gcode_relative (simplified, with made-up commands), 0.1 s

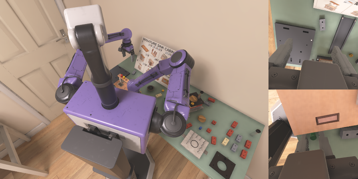R 320 12 16, 0 0 -100, 91 -42 0, 27. L 653 176 165, 1 0 -100, -42 -91 0, 94. Base. Camera -181 -202 865, 58 24 -78, 33 -94 -5

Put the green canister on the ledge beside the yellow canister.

G4 P0
